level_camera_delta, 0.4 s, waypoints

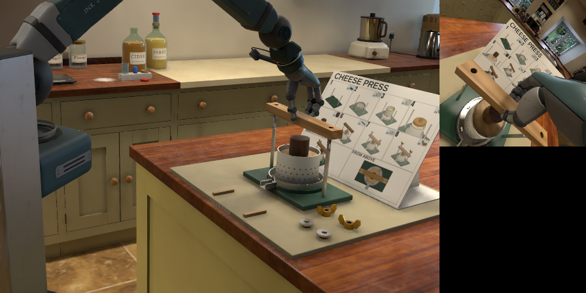R 219 318 1303, 0 100 -2, 85 1 52, 30, tips 15 24 124, 20 68 125, 4 69 125. Base. Camera 530, 1 30 95, 100 -4 0

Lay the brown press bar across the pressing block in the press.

R500521500500500500485t503537485i500477491m501487495 B500500500
